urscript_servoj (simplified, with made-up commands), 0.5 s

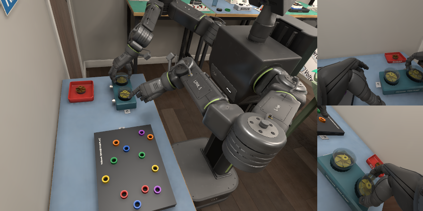R joints 113 54 -116 120 64 -59 67, 511 -180 66, -2 0 -100, 99 15 -2, 52, tips 13 8 105, 20 73 105, 5 73 105, -8 37 47, -19 35 42. L joints 100 36 -97 131 47 -73 132, 465 -5 119, 15 -55 -82, -96 -27 0, 61, tips 13 10 103, 12 -89 104, 5 -37 62, -8 -34 55, -18 -33 50. Torso joints 641. Base. Camera 613 518 582, -28 -67 -69, -95 29 11
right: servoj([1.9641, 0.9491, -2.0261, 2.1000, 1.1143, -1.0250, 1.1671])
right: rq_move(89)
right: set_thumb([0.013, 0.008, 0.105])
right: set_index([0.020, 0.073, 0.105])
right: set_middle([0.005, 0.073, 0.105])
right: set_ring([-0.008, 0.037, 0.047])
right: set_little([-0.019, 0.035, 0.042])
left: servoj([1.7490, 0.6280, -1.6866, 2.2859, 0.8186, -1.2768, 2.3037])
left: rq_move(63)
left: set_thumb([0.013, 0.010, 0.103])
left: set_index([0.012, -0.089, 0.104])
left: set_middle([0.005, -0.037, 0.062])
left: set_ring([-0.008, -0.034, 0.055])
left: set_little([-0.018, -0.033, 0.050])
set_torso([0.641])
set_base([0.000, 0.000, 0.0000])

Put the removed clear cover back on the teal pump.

right: servoj([2.1665, 0.4766, -2.3045, 1.9391, 1.4138, -1.3975, 2.2720])
right: rq_move(143)
right: set_thumb([0.018, 0.053, 0.089])
right: set_index([0.018, 0.046, 0.101])
right: set_middle([0.004, 0.047, 0.099])
right: set_ring([-0.008, 0.036, 0.048])
right: set_little([-0.018, 0.035, 0.043])
left: servoj([1.7474, 0.6270, -1.6878, 2.2841, 0.8167, -1.2758, 2.3037])
left: rq_move(64)
left: set_thumb([0.013, 0.011, 0.103])
set_base([0.000, 0.000, 0.0002])
